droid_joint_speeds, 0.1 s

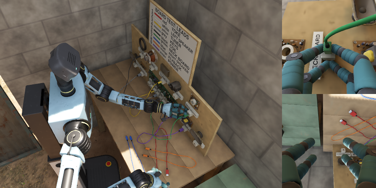R joints 98 111 -110 130 80 -47 -90, 406 -385 207, 54 20 -82, -34 94 0, 50, tips 19 -33 131, 19 33 131, -19 33 131, -19 -33 131. L joints 25 3 -37 77 -53 -6 68, 654 -42 233, 87 -49 6, 7 0 -100, 6, tips 19 9 129, 19 -13 131, -19 -3 130, -19 6 130. Torso joints 767. Base. Camera 218 -777 1318, 15 65 -75, 97 -22 0

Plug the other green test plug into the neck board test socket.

[0.00, 0.02, 0.00, 0.01, 0.00, 0.00, -0.01, 0.55, 0.000, 0.000, 0.000, 0.000, 0.000, 0.000, 0.000, 0.000, 0.000, 0.000, 0.000, 0.000, 0.02, -0.01, 0.01, -0.03, 0.00, 0.02, 0.00, 1.00, 0.000, 0.000, 0.000, 0.000, 0.000, 0.000, 0.000, 0.000, 0.000, 0.000, 0.000, 0.000, 0.000, 0.000, 0.000, 0.00]
